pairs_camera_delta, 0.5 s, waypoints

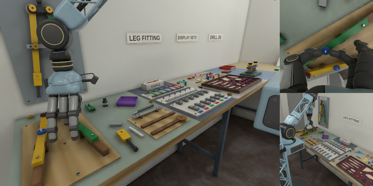R -234 94 511, 4 95 31, 12 31 -95, 18, tips 0 -23 158, 30 94 176, 0 18 160, -30 94 177. Camera 297, -4 -95 -33

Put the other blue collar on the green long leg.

position x=+0 y=+5 z=+2 rotation rx=+0.0 ry=+0.0 rz=+0.1 grip=-15 thumb thumb_x=+0 thumb_y=+1 thumb_z=-1 index index_x=+0 index_y=+0 index_z=+0 middle middle_x=+0 middle_y=-3 middle_z=-1 ring ring_x=+0 ring_y=+1 ring_z=-1
